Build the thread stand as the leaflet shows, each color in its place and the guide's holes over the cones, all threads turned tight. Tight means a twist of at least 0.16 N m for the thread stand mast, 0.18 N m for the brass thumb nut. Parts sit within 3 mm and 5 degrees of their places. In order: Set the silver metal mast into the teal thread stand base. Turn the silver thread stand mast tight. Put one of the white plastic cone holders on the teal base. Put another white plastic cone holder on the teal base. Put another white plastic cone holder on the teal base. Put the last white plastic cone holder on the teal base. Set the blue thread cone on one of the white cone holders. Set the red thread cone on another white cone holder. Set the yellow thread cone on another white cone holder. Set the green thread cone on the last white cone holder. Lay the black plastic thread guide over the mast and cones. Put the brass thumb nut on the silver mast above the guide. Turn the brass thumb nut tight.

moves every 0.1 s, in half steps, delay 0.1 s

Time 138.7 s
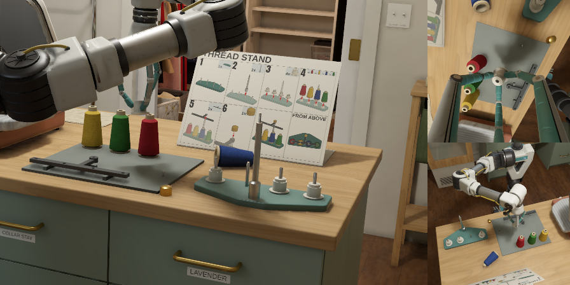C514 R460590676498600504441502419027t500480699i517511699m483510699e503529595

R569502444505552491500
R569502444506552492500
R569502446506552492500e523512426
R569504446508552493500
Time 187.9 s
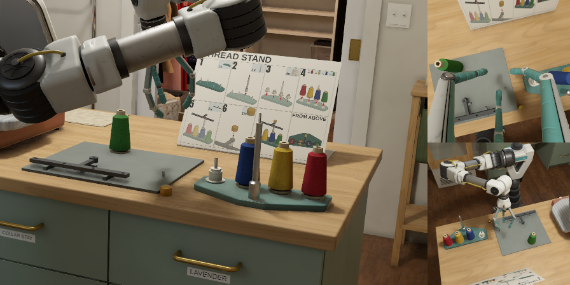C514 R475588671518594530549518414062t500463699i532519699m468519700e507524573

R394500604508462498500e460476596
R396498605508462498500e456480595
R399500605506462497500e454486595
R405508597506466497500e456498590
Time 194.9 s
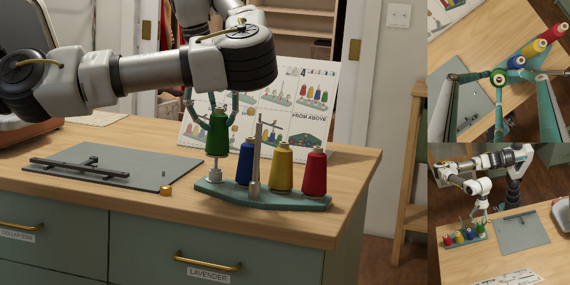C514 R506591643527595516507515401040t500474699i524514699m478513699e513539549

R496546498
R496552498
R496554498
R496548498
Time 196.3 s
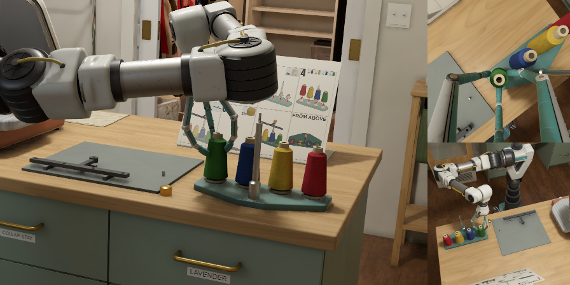C514 R506605643526595516507514401042t500473699i525514699m478514699e513545548

Rt500498500i501501500m498501500
Rt500498500i502501500m498501500
Rt500497500i503501500m497502500
Rt500497500i502501500m497502500
R498494499t500497500m497502500
R496484498t500496500i503502500m496502500
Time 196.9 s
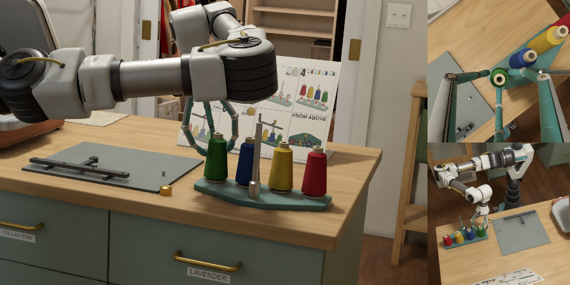C514 R506605643526595516507514401050t500469699i528516699m474516699e513545548

R496468498
R496438500m497501501e497480496
R488412501500498500500t500502501i497499500m501498501
R461400504498492504500t500504500i496498500m503497500
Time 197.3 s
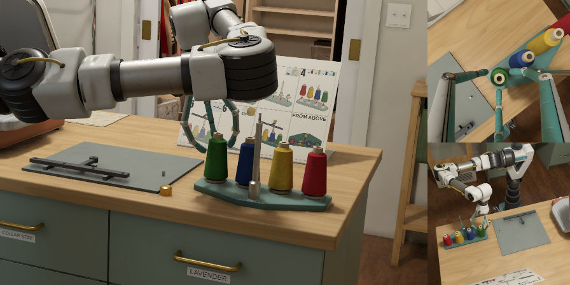C514 R506602643526595516507514401058t500465699i531518699m470518699e513543548

R426406506494484506500t500505500i496498500m505497500
R391432512492476507500t500505500i496498500m505498500
R368460513488470510500t500504500i496498500m504498500e487444554
R356484516486466509500t500502500e485444562
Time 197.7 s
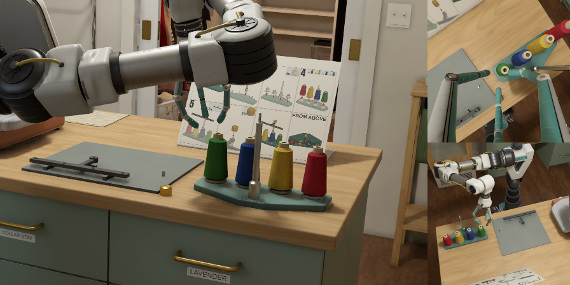C514 R497588644523596516513513402047t500471699i526515699m474515700e512536552

R349492515485464510500t500506499i492495498m508495498e481446569
R348496516485464510500t500502500i498499500m502499500e480450576
R348498516486464513500t500499500i501500500m499501500e475454580
R348498516486466513500i503502501e472454582
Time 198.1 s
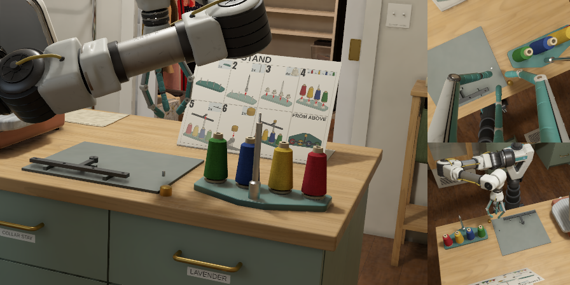C514 R475586647516598512530507405033t500476699i520512698m481511699e509526564

R347498515486466513500e464454588
R347498515486466513500e460458592
R348500516486464513500e456464595
R354514515487466511500e455474596
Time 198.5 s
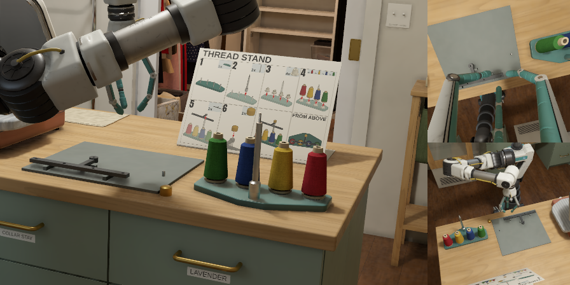C514 R451586650508599507547502412040t500473699i523513699m477513699e503517578

R364534516489468512500e458490595
R397572511493476510500e474512579
R434606505e490534561
R468624501498492504500e504548543
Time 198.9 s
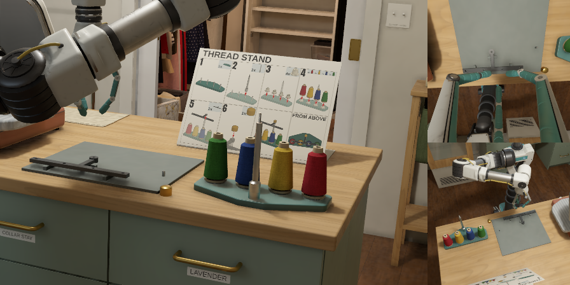C514 R430590652502600501562500421040t500473699i523513699m477513699e496513594

R488624498e510552532
R495602497e511544522
R496572498e511534513
R497542496e509522505
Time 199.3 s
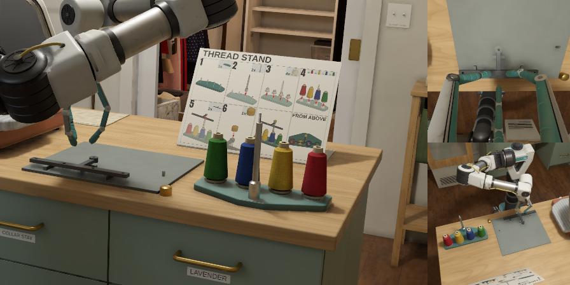C514 R426609653501600500564499423040t500473699i523513699m477513699e496520601

Re507512499
hold
hold
hold
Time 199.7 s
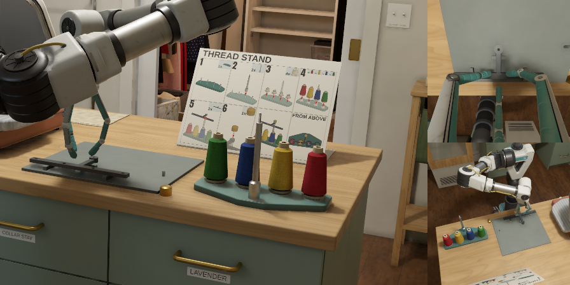C514 R426615652500600500564500424040t500473699i523513699m477513699e496522602

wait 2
R496504500
R496514500
R496530498
R498544499t500502500i498499500m501499500
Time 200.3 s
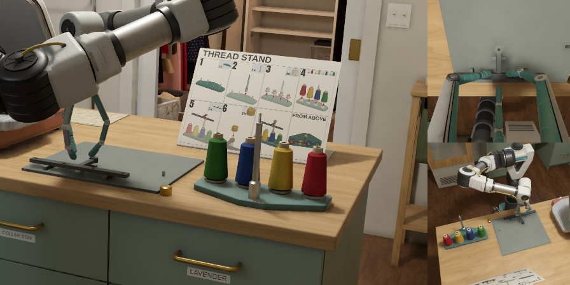C514 R426616652500600500564500423040t500473699i523513699m477513699e496522603

R498544499t500501500m502499500
R498536499t500506499i492495498m507496498
Rt500503500i499499500m502499500
R496508498500500500500t500503499i496498499m503498499
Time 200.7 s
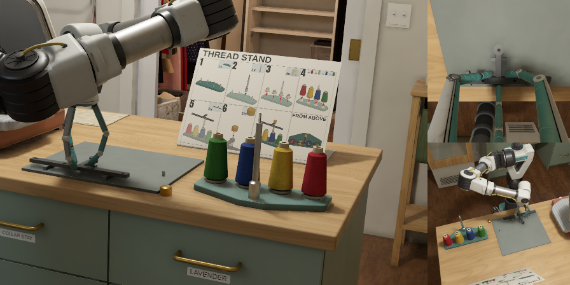C514 R426623652500600500564500423030t500477699i517510698m482511698e496525605

R496502498t500499501i502501501m498501501
Ri502501501
hold
hold
Rt500503500i498499500m501499501
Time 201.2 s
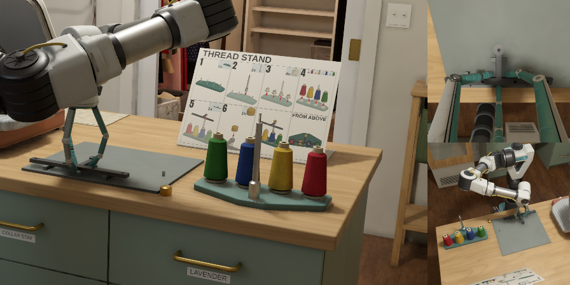C514 R426623652500600500564500423033t500477700i520511700m480512699e496526605

Rt500505500i496497500m503498501
Rt500505500i496497500m504498500
Rt500505500i496497500m505497500
Rt500501500i495498500m501499500
Ri495498500
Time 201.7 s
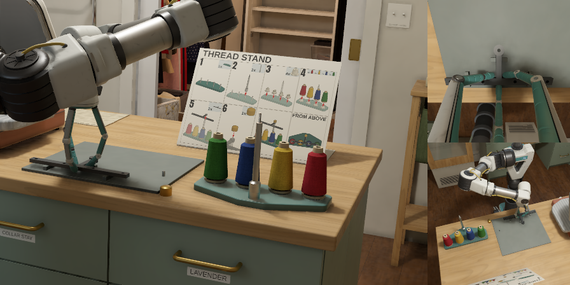C514 R426623652500600500564500423024t500482700i516508700m483510700e496526605

Ri495498500
Ri494497499
Rt500504499i494498498m507497498
Rt500510497i487494495m515493495
Rt500516494i481490491m522488491
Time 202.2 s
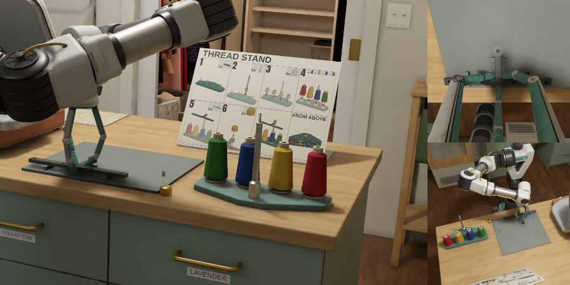C514 R426623652500600500564500423021t500483700i512506700m482509700e496526605

Rt500511497i485492494m517491494
Rt500509497
Ri485493494
hold
hold
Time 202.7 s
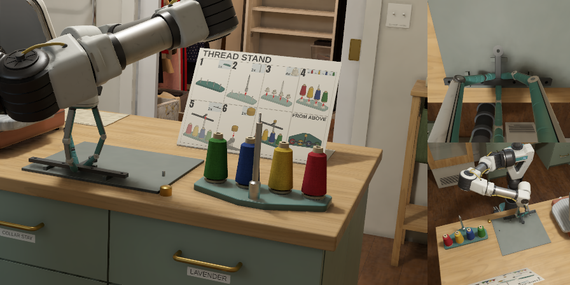C514 R426623652500600500564500423018t500485699i511505699m483509700e496526605

R498484499
R501470498500504500500
R512450495500512500500e511480467
R526440494500524500500
R541442490500536500500
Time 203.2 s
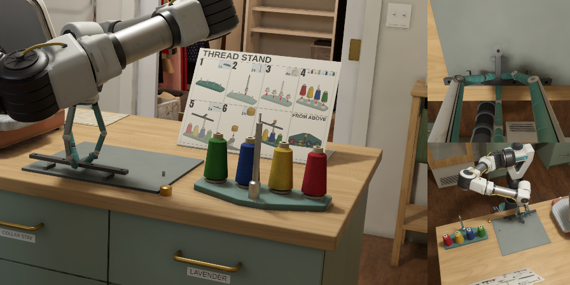C514 R426620652500600500563500422018t500485699i511505699m483509700e497525604

R551452489500546500500
R559462486500552500500
R561468487500554500500
R561470487500554500500
